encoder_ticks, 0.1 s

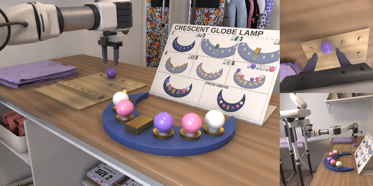R joints 10 92 -90 67 -87 91 55, 825 253 89, -1 0 -100, 3 -100 0, 59. Torso joints 611. Base. Camera 72 -578 337, 71 61 -34, 66 -75 1
2163,3100,1019,2809,1056,3084,2676,59,611,0,0,2048

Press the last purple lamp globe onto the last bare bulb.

2165,3092,1012,2812,1047,3071,2677,59,611,0,0,2048
